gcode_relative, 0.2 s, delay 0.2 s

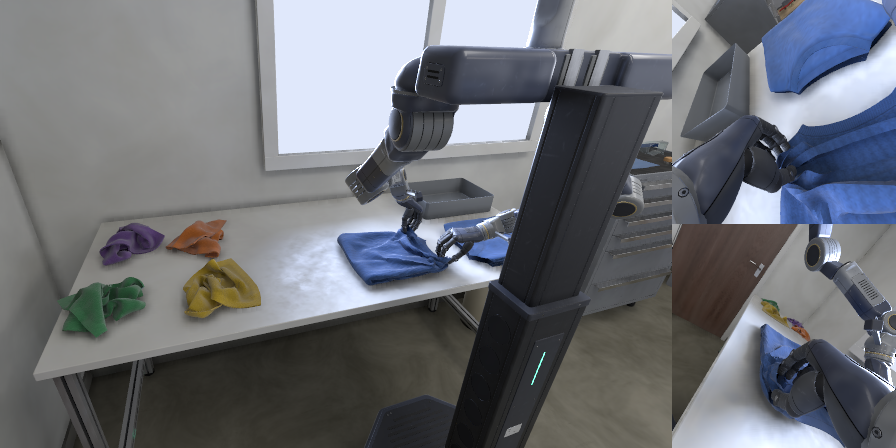R 295 -106 845, 11 48 -87, 19 85 49, 23, tips 15 29 124, 21 66 125, 4 68 125, -12 62 122, -28 64 109. L 513 -90 846, -2 12 -99, -22 97 12, 22, tips 15 -29 124, 21 -67 125, 4 -65 125, -13 -61 122, -28 -63 109. Base. Camera -542 622 1491, 83 -33 -46, -35 -94 4

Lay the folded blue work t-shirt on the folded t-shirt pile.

T1 G91 G1 X0.9 Y-0.4 Z18.0 A-4.2 B1.2 C-0.1 S21.9
T1 M100 (thumb) -0.1 1.1 -0.2
T1 M100 (index) 0.0 -1.1 -0.1
T1 M100 (middle) 0.0 -1.0 1.1
T1 M100 (ring) 0.0 -0.9 0.0
T1 M100 (little) 1.0 -1.0 0.0
T2 G91 G1 X-1.3 Y-0.3 Z18.3 A-0.7 B0.0 C0.0 S21.7
T2 M100 (little) -0.8 1.1 0.0
